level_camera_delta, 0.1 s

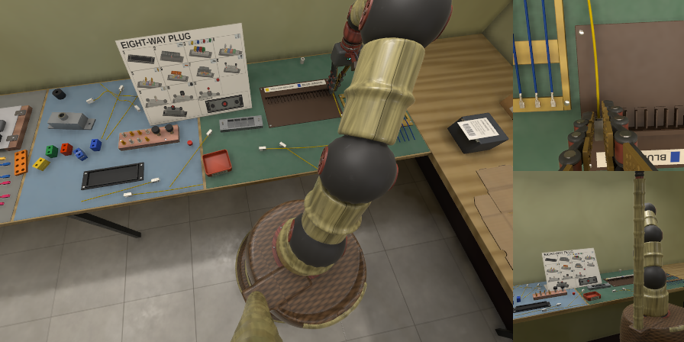R 309 682 689, 0 100 0, -98 0 -18, 9. Base. Camera 737, 0 91 42, 100 0 0

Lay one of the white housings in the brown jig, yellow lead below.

R500502501500500500498 B500500500
